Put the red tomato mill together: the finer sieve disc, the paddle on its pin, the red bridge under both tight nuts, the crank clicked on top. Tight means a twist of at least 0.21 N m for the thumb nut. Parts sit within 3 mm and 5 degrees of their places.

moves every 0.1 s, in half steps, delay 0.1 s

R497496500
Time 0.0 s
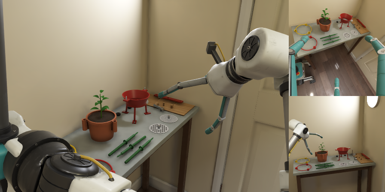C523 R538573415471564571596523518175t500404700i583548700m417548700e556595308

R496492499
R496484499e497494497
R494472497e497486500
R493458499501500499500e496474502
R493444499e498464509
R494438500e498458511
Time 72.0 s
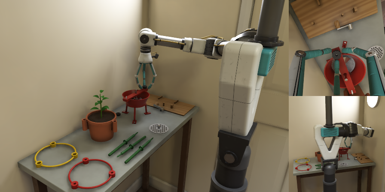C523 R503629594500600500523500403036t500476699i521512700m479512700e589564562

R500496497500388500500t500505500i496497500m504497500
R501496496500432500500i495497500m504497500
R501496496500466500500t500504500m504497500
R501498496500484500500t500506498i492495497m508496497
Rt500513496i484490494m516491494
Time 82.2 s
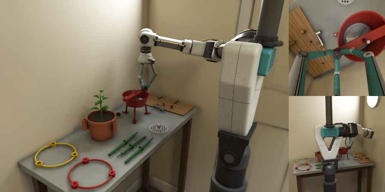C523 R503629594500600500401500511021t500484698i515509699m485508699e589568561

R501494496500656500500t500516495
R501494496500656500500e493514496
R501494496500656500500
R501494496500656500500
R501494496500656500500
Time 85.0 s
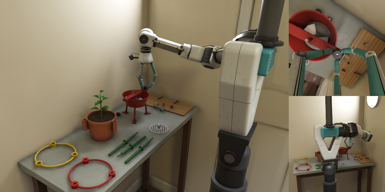C523 R502629593500600500546500589033t500478699i520512699m480511699e586575559

R503496497500346500500i501500500
R503498497500346500500
R501496496500346500500
R501496496500346500500
R500498497500346500500e503480505
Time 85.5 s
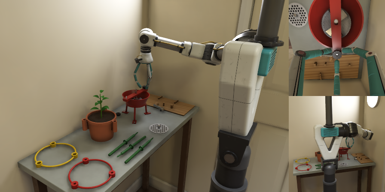C523 R503629594500600500448500585035t500476699i521512699m479512699e588571560

R500496497500346500500
R500496497500346500500
R501498496500346500500
R503496497500346500500
R503498497500346500500
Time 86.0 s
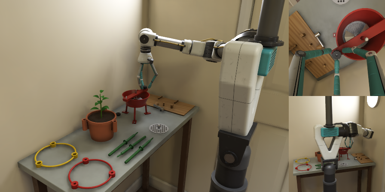C523 R503629594500600500400500499035t500476699i521512699m479512699e588568561

R503496497500346500500
R500496497500346500500e502484504
R500496497500346500500
R500496497501346501500
R501498496500346500500
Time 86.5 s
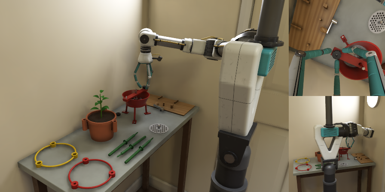C523 R503629594500600500458500409035t500476699i521512699m479512699e589565562

R501496496500346500500
R501496496500346500500
R500496497500346500500
R500498497500346500500e501488501
R501498496500352500500t500502500i498499500m502499500
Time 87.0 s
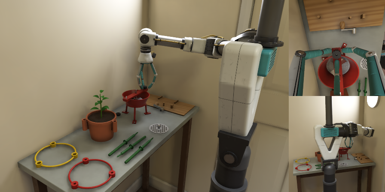C523 R503629594500600500548500412035t500476699i521512699m479512699e589563562

R501496496500390500500t500504500i496498500m504498500
R503496497500432500500t500504500m504498500
R501496499500466500500t500504500i496498500m504497500
Rt500504500i496498500m503498500
R500498497500492500500t500505499i494496498m506496498
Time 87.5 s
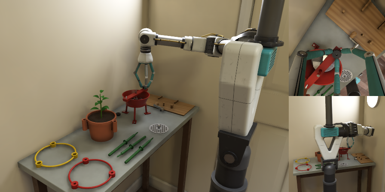C523 R503629594501600500593499463027t500480699i517510699m484510699e589562563

Rt500515495i482489492m519489492
Rt500524490i470482485m531482485
R501496496t500524490i470483486m531482485
Rt500524491i470482486m531481485
Rt500516494i478487491m522485490
R501494496501508501500t500518494i476486490m524483489
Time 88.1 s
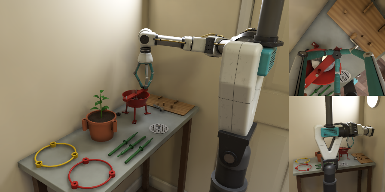C523 R503629594501600500594499466021t500483698i514508698m486510698e589562563

R501496496501546501500t500521492i472484487m527481487
R501496496501592501500t500516495i479488492m521485491
R501496496500628500500
R501496496500646500500i479489492e496506499
R500496497500652500500i479489491
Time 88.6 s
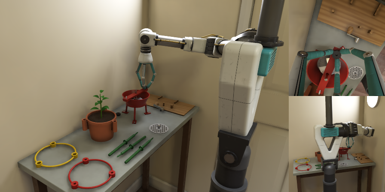C523 R503629594500600500569500428022t500482698i515508698m486509699e590563562

R500496497500656500500
R500496497500656500500
R501496496500656500500
R503496497500656500500
R503496497500656500500e497510497
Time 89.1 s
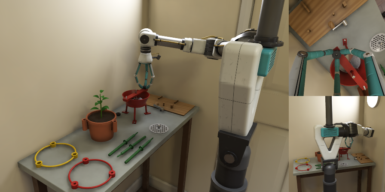C523 R503629594500600500473500404021t500482698i514508698m486509699e589565562

R503494497500656500500m521484490
R503494497500656500500
R503496497501656499500t500518494i478488491m523483489
R503494497501656499500t500521493i475486489m526481487
R503494497500656500500t500523491i471484486m529479485e494510497
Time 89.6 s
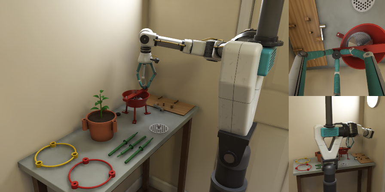C523 R502629594500600500403500474021t500483698i514509698m485509699e589567561

R503494497500656500500t500524491i470483486m531478484
R503494497500656500500
R503494497500658500500
R501494496500658500500
R503494494500654500500e494514495
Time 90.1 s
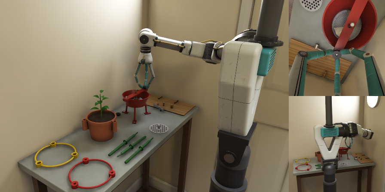C523 R502629594500600500429500571021t500483698i514508698m486510699e588570561

R503494494500638500500
R503494494500620500500
R503494494500600500500
R501494496500586500500i469484485m529476484
R501494496500570500500
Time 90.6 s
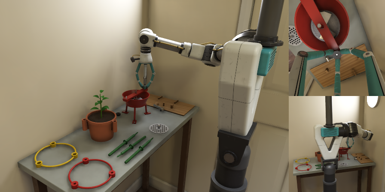C523 R503629594500600500507500600021t500483698i515507698m487510698e587572560

R501494496500558500500i467486485m527475484
R500494494500550500500
R500494494500542500500i465488484
R501494496500530500500
hold
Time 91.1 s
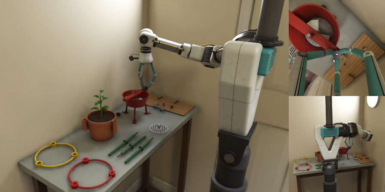C523 R503629594500600500544500590021t500483698i516506698m487509698e586575559

Ri465489485
hold
hold
R501494496500510500500i464490484m527475484
R501494496500520500500
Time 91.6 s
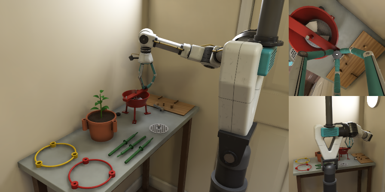C523 R503629594500600500547500588021t500483698i516507698m487509698e586575559

R501494496500528500500
R501494496500532500500e497498500
R501494496500534500500i463491484
R501494496500534500500
R501494496500534500500
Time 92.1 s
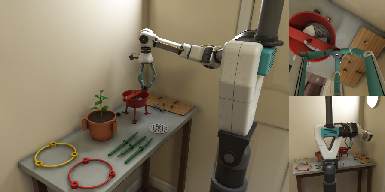C523 R503629594500600500562500579021t500483698i516507698m487509698e586575559

R501494496500532500500i462492484m526474484
R500494497500524500500
hold
Rt500523491i461493484
hold
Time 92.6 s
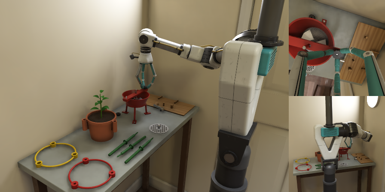C523 R503629594500600499573500568021t500483698i516507698m487509698e586576558

hold
Ri461494484m526473484
hold
hold
Ri461495484
hold
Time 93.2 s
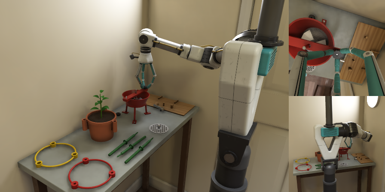C523 R503629594500600499573500568021t500484698i516507698m486509698e586576558

hold
R501492499501514501500
R501492499501522501500t501522492i460496484
R501494499500530500500
R500494497500534500500
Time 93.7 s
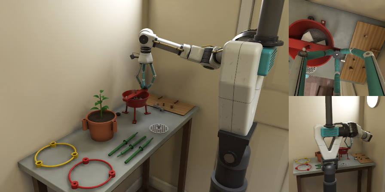C523 R503629594500600500577500563021t500483698i511513698m487508698e586576558

R500494497500534500500i473483487
R497494503501534501500t501521492i501481497m525483487
R505494507501526499500t500517495i509488504m517505497
Rt500512498i513494506m511508501
Rt500508499i513497506m506511503
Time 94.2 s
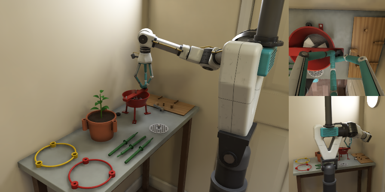C523 R502629592500600499588501547012t500488697i488503690m494489693e585577558

Rt500505499i515499506m503512503
Rt500503499i516500506m501513503
Rt500502499i517502506m500514503
R506502505t500502499i515503505m498511503
R504498501t500499500i516505506m495513504
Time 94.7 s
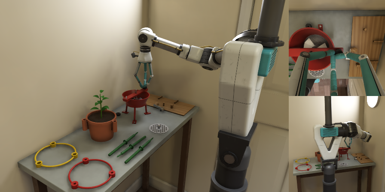C523 R502628593500600499589500545007t500486699i496502693m492491695e585577558

R503494497t500492500i521508506m489516504
R503490497t500488501i523511506m487518504
R504486498i520511504m489513502
R504482501i517509503m495507500
R504478501i507504501m499503500
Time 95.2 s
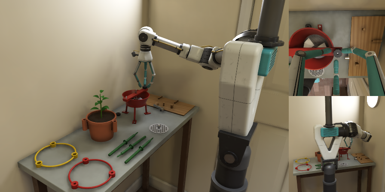C523 R502627593500600500589500545038t500475700i522513699m477511700e585576558

R504478498i499500500
R503486497
hold
Ri499499500
hold
hold
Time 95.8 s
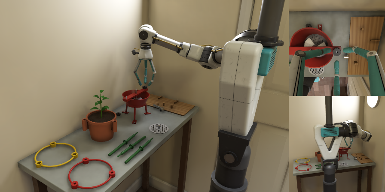C523 R503624594500600500589500545040t500474700i523513699m477513699e584575558

hold
hold
R501498496
R501500496
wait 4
R491484489512482508500
R481472480524464516500e541496508
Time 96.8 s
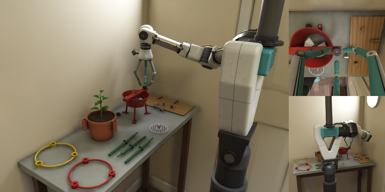C523 R503624594500600500589500545040t500474700i523513699m477513699e584576558

R464468468535442524500
R452472457542428525500
R429480450541408518500
R411488444539392505500
R393494439534378493500
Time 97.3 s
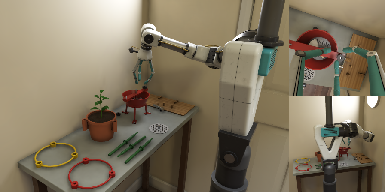C523 R495620590485597518567497574040t500474700i523513699m477513699e592576559

R386498438529372483500
R392504443516378474500e400474488
R400506453500388465500
R412512464485402457500
R423524469478416456500
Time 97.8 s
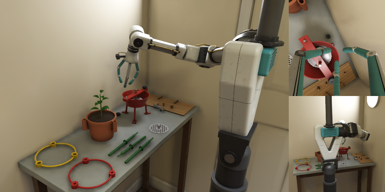C523 R474621580480596517492481598040t500474700i523513699m477513699e576573557

R446558476480436463500
R469594483485458475500
R490630491
R500648497
R503644500
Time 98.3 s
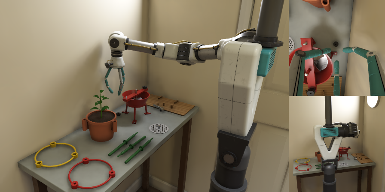C523 R464634575499600500450500587040t500474700i523513699m477513699e553570548

R501626499e490544475
R501584499
R501544496
hold
hold
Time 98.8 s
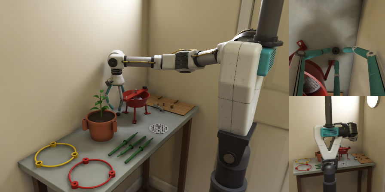C523 R464656575500600500450500586040t500474700i523513699m477513699e552578544

hold
hold
R501512496
R501524496501498499500
R501536496
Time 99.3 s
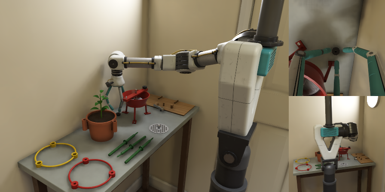C523 R464658575499600500450500586040t500474700i523513699m477513699e552579544

R501538496
R503532497
R503524497500500500500t500504500i498499500m503499500
R503514497t500506500i496498500m504498500
R501508496t500506500i496498500m504498500
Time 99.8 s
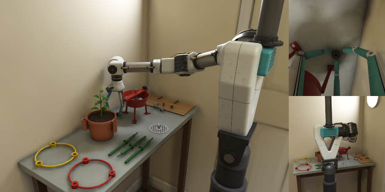C523 R464664575500600500449500586037t500477700i522513699m478512699e550581542

Rt500505500i496498500m504498500
Ri496498500m504498500
Rt500505498i495497498m505497498
Rt500512496i487492495m514491495
Rt500509497i491495497m510493496
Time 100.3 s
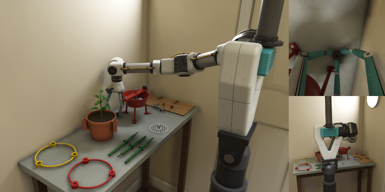C523 R464665574500600500449500586024t500483699i515509698m483511699e550582542

Rt500509497i491495497m511491496
Rt500511497i490494497m513490495
Rt500511496
R500492497
R495472490t500510497
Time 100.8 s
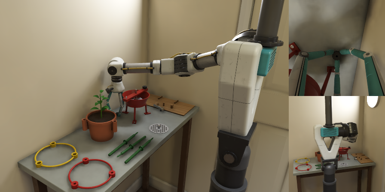C523 R464666574500600500449500586022t500484699i514508698m483511699e550582542

R488446481500498500500m513489495
R481410467500486500500
R479382460500468500500
R487368461500436500500e500446524
R498370463500404500500e509442529
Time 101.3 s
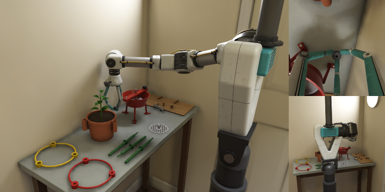C523 R461652570500600500441500581022t500484699i514508698m483510699e550578543

R508380470500382500500e516440533
R516392476499370499500
R519402479499366499500t500511497i489494496m514488494
R517410481499366499500t500513496i487493495m516487493
R519416482499366499500t500514495i486491494m518486492
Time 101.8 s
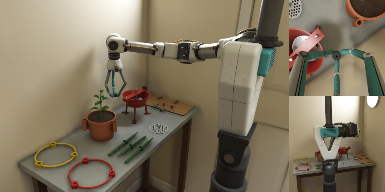C523 R463631566500600500401500515022t500484699i513509698m483510699e553568549

R519420482500366500500
R522422482500364500500
R523424483500364500500t500515495i485491494m520486492e517458518
R523426483501364499500t500516495i484490494m521486491e518456516
R526426483501364499500m521485491e518456516
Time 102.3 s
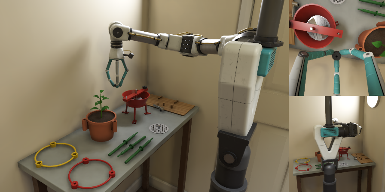C523 R466616563500600500428500431021t500484699i513508698m483510699e557560553

R527428482500364497500e518460513
R531430480499366499500i485490494e525452517
R541442478499366499500t500515495m520486492e535452521
R548464473499366499500e549464523
R545506476499364499500
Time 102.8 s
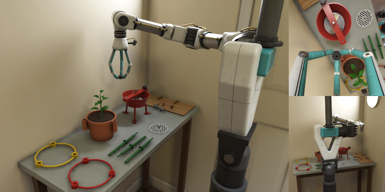C523 R472603559500600500510500400021t500484699i513508698m483510699e561551556

R536546481499364499500
R525584487499366499500i486491494
R515604489500372500500
R510602492500398500500
R505590494499426501500
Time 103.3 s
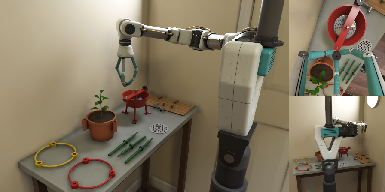C523 R478615557501600500583499445021t500484699i513508698m483510699e569553559

R503560497499458501500
Rt499510497i492494497m513489494
R501510499501492501500
hold
Rm514488495
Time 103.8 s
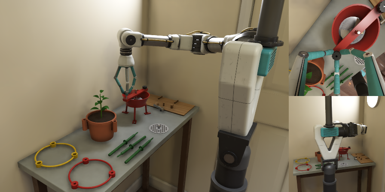C523 R479625557500600500594500467022t500483699i513508698m483510699e570558559

Rt499512496i490493496m515488494
Rt499512496
R503502497
R501506499
R501510499
R501512499e504500501
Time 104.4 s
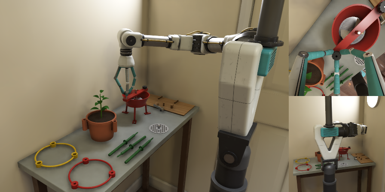C523 R479625557500600500595500467022t500483699i513508698m483509699e570559559

R500514497
R500512497
R500512497
R501508496t499512496m516488493
hold
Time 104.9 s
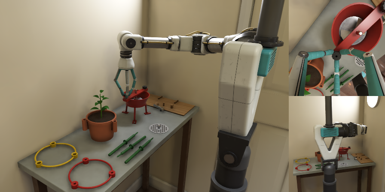C523 R478628557500600500595500467022t500483699i513508698m483509699e570559559

hold
R500498497t499514496i489492495m518487493
Rt499513496i489492496m517487493
Rt499513496
Rt499513496i490493496
R501498499501508501500
R503498497501546501500
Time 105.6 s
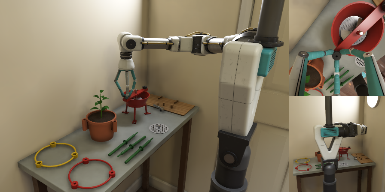C523 R479629557500600500594500467022t500484699i514508698m483510698e570559559

R503498497501592501500
R503500497500628500500
R503500497500646500500e501510499
R504500496500652500500t499513496i489493496m517485493
R504500496500654500500t499515495i486492494m519484491
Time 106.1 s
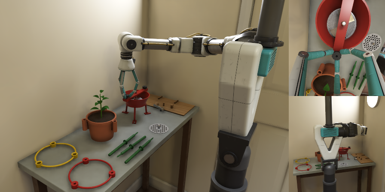C523 R479629557500600500554500416022t500484699i514508698m484510698e571561559

R503500494500656500500t499517494i483490493m521482490
R503500494500656500500t499518494i482490493m522481490
R500500494500656500500t499519494i481489492m523481489e498514496
R500500494500656500500t499519494
R500500494499656501500t499519493
